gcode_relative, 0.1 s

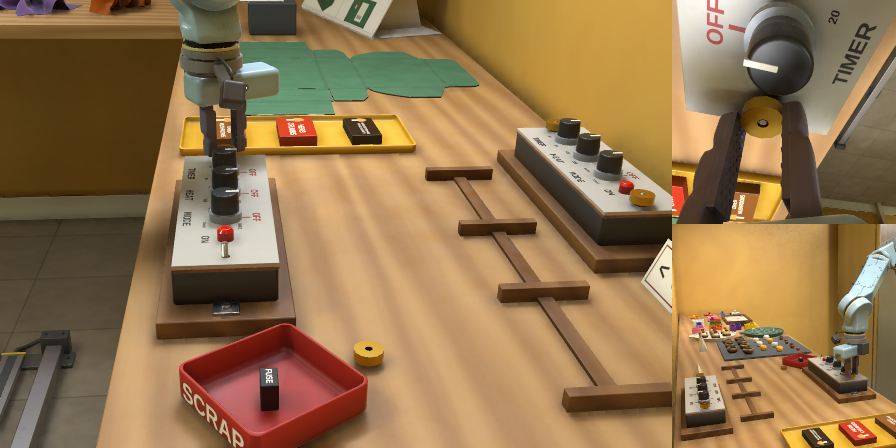R 549 132 80, 0 0 -100, -89 -45 0, 25. Camera 571 -777 398, 12 90 -42, 99 -12 3

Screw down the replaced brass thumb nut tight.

G91 G1 X-0.3 Y2.2 Z0.0 A0.1 B0.0 C-11.8 S14.8
